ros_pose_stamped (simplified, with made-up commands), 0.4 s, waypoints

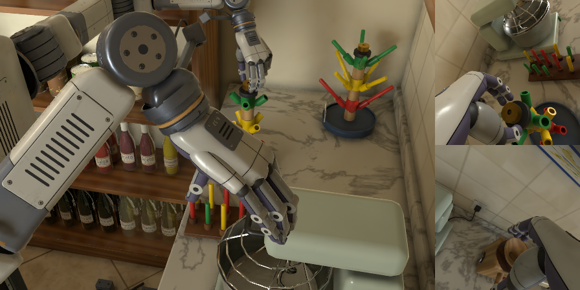R 619 -86 555, 0 0 -100, 100 0 0, 96, tips 15 -12 123, 21 106 124, 4 106 125, -13 107 122, -28 104 102. L 420 589 296, 0 0 -100, -73 68 0, 41, tips 15 -19 124, 24 -74 125, 6 -74 125, -10 -41 65, -22 -39 58. Base. Camera 740 -461 969, -28 72 -63, 93 36 -1
right_pose: {position: {x: 0.6185, y: -0.0865, z: 0.5551}, orientation: {x: -0.707, y: -0.707, z: 0.000, w: 0.000}}
right_gripper: {position: 0.0960}
right_thumb: {thumb_x: 0.0149, thumb_y: -0.0120, thumb_z: 0.1231}
right_index: {index_x: 0.0211, index_y: 0.1056, index_z: 0.1242}
right_middle: {middle_x: 0.0039, middle_y: 0.1063, middle_z: 0.1253}
right_ring: {ring_x: -0.0126, ring_y: 0.1067, ring_z: 0.1216}
right_little: {little_x: -0.0281, little_y: 0.1044, little_z: 0.1022}
left_pose: {position: {x: 0.4200, y: 0.5887, z: 0.2960}, orientation: {x: 0.398, y: -0.918, z: -0.001, w: 0.002}}
left_gripper: {position: 0.0407}
left_thumb: {thumb_x: 0.0153, thumb_y: -0.0187, thumb_z: 0.1243}
left_index: {index_x: 0.0236, index_y: -0.0745, index_z: 0.1251}
left_middle: {middle_x: 0.0061, middle_y: -0.0743, middle_z: 0.1251}
left_ring: {ring_x: -0.0098, ring_y: -0.0410, ring_z: 0.0653}
left_little: {little_x: -0.0216, little_y: -0.0394, little_z: 0.0585}
base: {forward: 0.0000, left: 0.0000, turn_left: 0.000}

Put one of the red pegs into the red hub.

right_pose: {position: {x: 0.6190, y: -0.0866, z: 0.5543}, orientation: {x: -0.707, y: -0.707, z: 0.000, w: 0.000}}
left_pose: {position: {x: 0.4237, y: 0.5831, z: 0.3242}, orientation: {x: 0.546, y: -0.838, z: 0.001, w: 0.000}}
left_gripper: {position: 0.0401}
left_thumb: {thumb_x: 0.0152, thumb_y: -0.0188, thumb_z: 0.1243}
left_index: {index_x: 0.0236, index_y: -0.0744, index_z: 0.1251}
left_ring: {ring_x: -0.0098, ring_y: -0.0400, ring_z: 0.0657}
left_little: {little_x: -0.0208, little_y: -0.0394, little_z: 0.0597}
base: {forward: 0.0001, left: 0.0006, turn_left: 0.000}
